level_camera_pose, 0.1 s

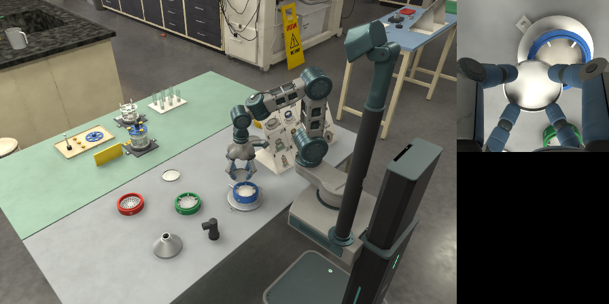R 29 949 1114, 0 100 1, -72 0 -70, 58, tips 0 -38 157, 39 0 157, 0 39 157, -38 0 157. Base. Camera 1063, -1 61 80, 100 2 0
R507737528500600501428500430058t500500500i500500500m500500500r500500500 B500500500

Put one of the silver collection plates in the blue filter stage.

R511739520500600500429500430043t500512496i482500494m500482494r517500494
